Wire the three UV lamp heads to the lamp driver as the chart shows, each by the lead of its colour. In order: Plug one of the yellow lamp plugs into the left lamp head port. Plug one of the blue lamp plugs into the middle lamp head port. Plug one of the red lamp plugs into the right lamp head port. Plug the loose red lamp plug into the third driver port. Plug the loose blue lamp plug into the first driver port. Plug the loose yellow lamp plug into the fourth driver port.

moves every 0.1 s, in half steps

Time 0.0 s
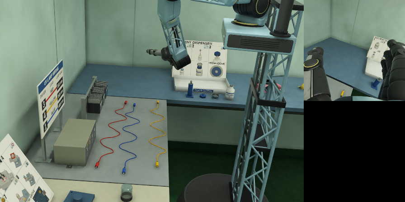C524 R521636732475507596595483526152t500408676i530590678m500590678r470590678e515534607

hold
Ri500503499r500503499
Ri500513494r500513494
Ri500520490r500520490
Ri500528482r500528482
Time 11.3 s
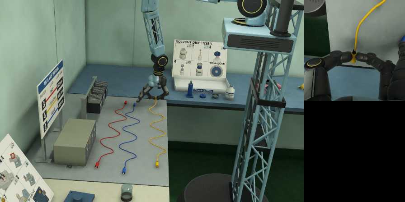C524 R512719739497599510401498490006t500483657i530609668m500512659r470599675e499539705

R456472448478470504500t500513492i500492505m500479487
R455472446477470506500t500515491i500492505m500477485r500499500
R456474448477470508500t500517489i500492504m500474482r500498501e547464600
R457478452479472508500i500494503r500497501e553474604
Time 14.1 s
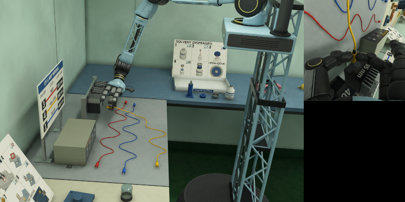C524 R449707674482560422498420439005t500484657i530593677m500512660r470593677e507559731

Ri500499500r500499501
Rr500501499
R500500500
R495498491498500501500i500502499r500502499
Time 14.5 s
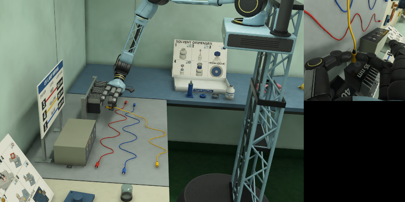C524 R449707674481560422497421439006t500483658i530592677m500512660r470592677e508559731

R490494484499498503500
R488494483499496503500
R487496488499498503500
R487500492
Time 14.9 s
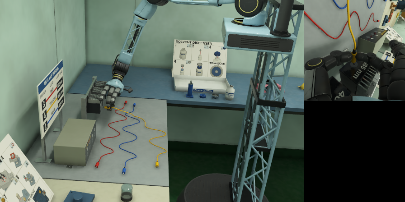C524 R447706670482559421500420440006t500483658i530593676m500512660r470594676e507560729

R486500497
R487500498
R489500500e500506500
Re502506506
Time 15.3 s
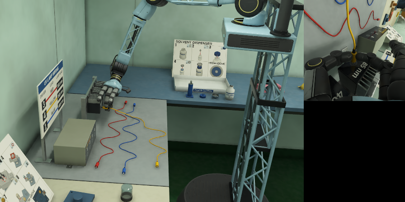C524 R444706670482559421500420440006t500484658i530593676m500512660r470594677e506561728

Rt500510494i500501500m500484490r500501500
R496498501t500512493m500481488
Rt500514492m500478486
R494498502t500516490m500475483
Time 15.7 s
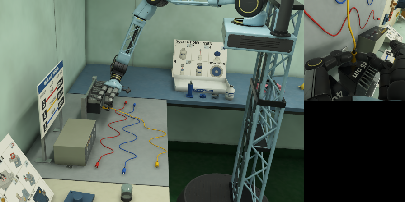C524 R444706670482559421500420440006t500484658i530594676m500512660r470595676e506561729

R491498503t500518488m500472480
R486496503
R484496504m500471480
R480496503
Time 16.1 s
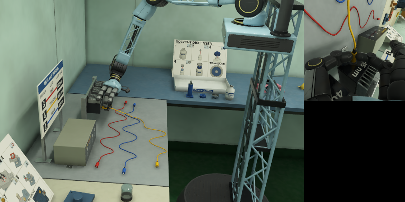C524 R443706670482559421500420440005t500484658i530594676m500512660r470595676e506561728

R478496504
R478498504
hold
hold
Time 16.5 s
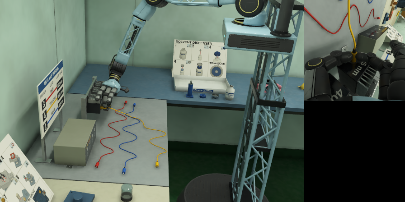C524 R442706670482559421500420440005t500484658i530594676m500512660r470595676e506562727

R492498503
R501496504
R503498503
R503498503500498500500
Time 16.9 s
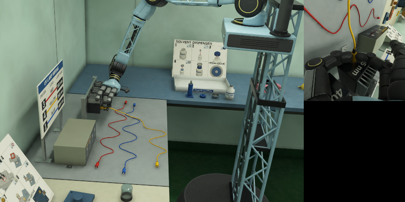C524 R442706670481559421500420440005t500484658i530594676m500512661r470595676e506561728

hold
hold
R501498502t500510495m500484491
R499498503t500499500m500499500
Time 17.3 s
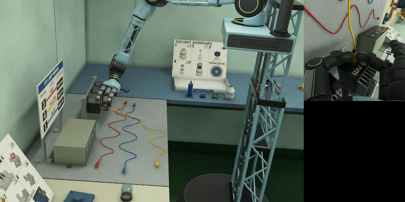C524 R442706670482559421500420440005t500484658i530594676m500512661r470595676e506561727

Rm500501500
hold
Rt500499499m500501499
Rt500498500
Rt500494500i500502499m500505500r500502499
Rt500493500i500515492m500508499r500516492
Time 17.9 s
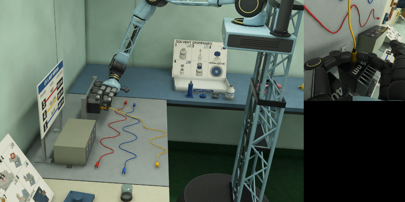C524 R442705670482559421500420440011t500481658i530594676m500515661r470595676e506561727

Rt500496500i500520489m500506500r500519489
Ri500522486r500518489
R502500499t500501500i500516489r500512492
R518498502t500498500i500511491m500503500r500512491
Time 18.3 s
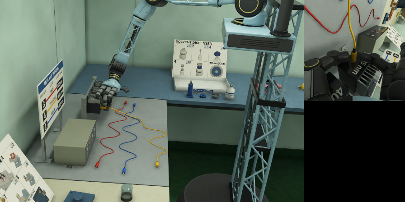C524 R442706670482559421500420440021t500477658i530617663m500520661r470616665e506561727

R540494505502502499500i500507494r500508493
R560482519504508494500e520452544
R572470535507514491500t500498500r500505496
R579462548512520485500
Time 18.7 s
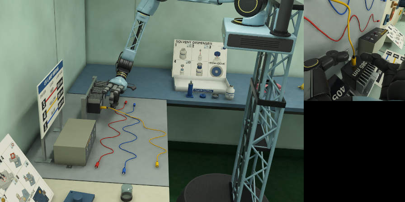C524 R453702674479562424494422438025t500475658i530624657m500523661r470621661e510552735

R587464545513522478500
R585468541516522473500
R580474539516520473500
R574480539516522473500
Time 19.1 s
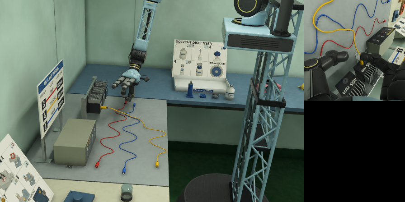C524 R471696684478573435471432433026t500474658i530624657m500523661r470625657e515534740

R567484539518522472500e509438488
R561488540518524474500e509444488
R555490540517524477500e505452483
R549494540517526477500e502458482
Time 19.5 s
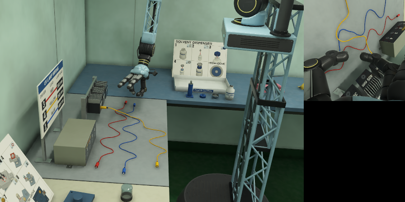C524 R484693693482584448448447433026t500474658i530624657m500523661r470625657e517522739

R542498540518526479500
R535502538518526481500
R529506538518528481500
R522510537519528482500
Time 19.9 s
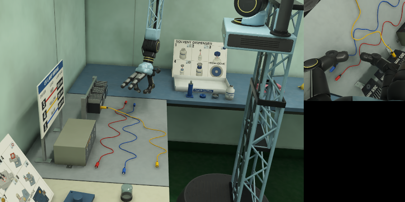C524 R492694702485592463428464440026t500474658i530624657m500523661r470625657e518516737

R516514539520528484500
R511518541520528484500e487496475
R506522540521530486500e472502453
R497526537521530488500e460508431
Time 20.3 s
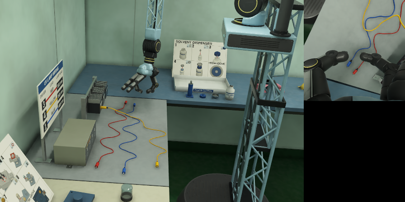C524 R495698710489597478414480454026t500474658i530624657m500523661r470625657e515516732

R491530539523532487500e453516417
R481534541522532490500
R476538540523530492500
R470542541523530494500
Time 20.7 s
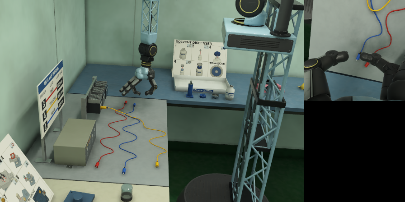C524 R492705719494600495404493473026t500474658i530624657m500523661r470625657e507521718

R464546541524530496500
R461548540522528496500
R460546536520526497500
R466536529518522498500
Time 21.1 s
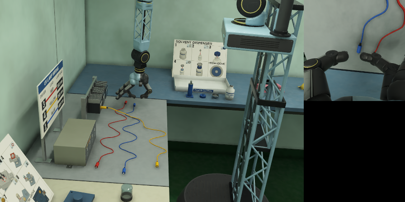C524 R484714728498599511400499494026t500474658i530624657m500523661r470625657e501532708

R475526520515514499500
R486514509509506501500
hold
R500500500501500502500
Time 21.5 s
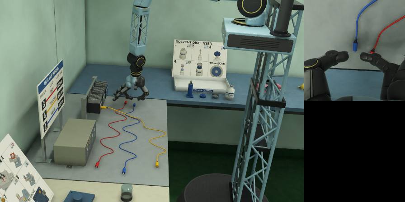C524 R481718731499598517400499501026t500474658i530624657m500523661r470625657e498537702

hold
R500502500
R497514499
R497528497
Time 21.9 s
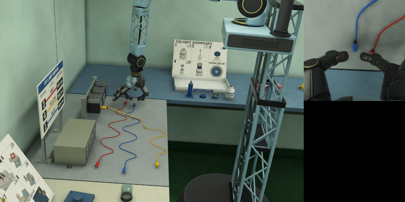C524 R480719731499598517400499501026t500474658i530624657m500523661r470625657e498538701

R497538497500502500500
R495540498t500502500m500498499
R499538498t500506500m500494499
R500530500
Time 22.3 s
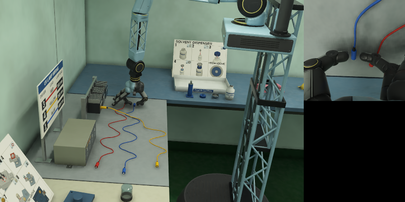C524 R480727730499599517400499502023t500476658i530624657m500522660r470625657e497546701

R500516500m500495500
Rt500503500m500495500
R500504500
R500504500t500503500m500496500
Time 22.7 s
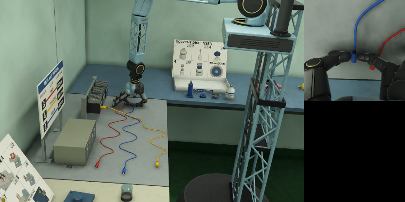C524 R480729730499599517400498502012t500480657i530625657m500515659r470625657e497548700

Rm500496501
Rt500500501m500501501
Rt500504498i500497503m500491496r500497503
Rt500510494i500494505m500482489r500493506
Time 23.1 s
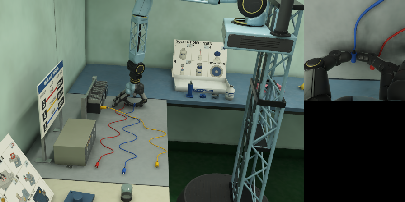C524 R480729730499599517400498502009t500481657i530625657m500514660r470625657e497548700

Rt500516490i500493506m500473481r500493506
Rm500476483r500492506
Rt500517490i500492506m500475483r500492506
Rt500517491r500492506
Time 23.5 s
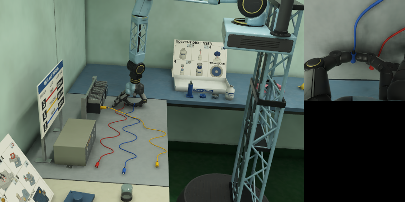C524 R479729730498599517400497502006t500483656i530623658m500511658r470616664e496548699

Ri500492506m500474483r500492505
Rr500492505
Rr500492505
Ri500492506r500492505
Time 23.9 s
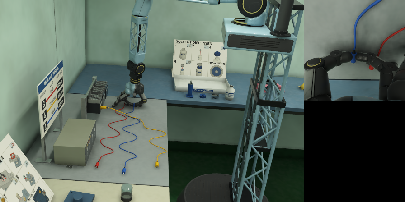C524 R479729730497599517400497502005t500483657i530622659m500512659r470609669e496548698

hold
Rr500492505e502506510
hold
Re502504510
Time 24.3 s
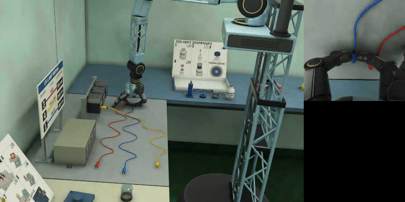C524 R479729730497598517400496502005t500483657i530621660m500512659r470608670e496548697

Re502504510
Ri500492506e502506510
Re501506508
hold
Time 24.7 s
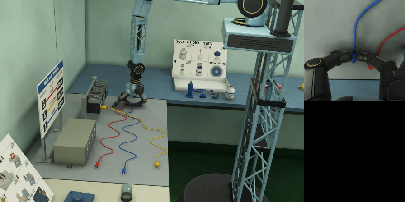C524 R479728730497598517400496502005t500483657i530620660m500512659r470608670e496548696

Re501506508
R508506499e501504502
Re501504502
hold
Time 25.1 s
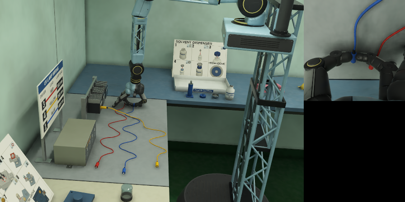C524 R479729730496598518400496502005t500483657i530620660m500512659r470607670e496548696

Re500504500
R506504498
hold
Re499504498
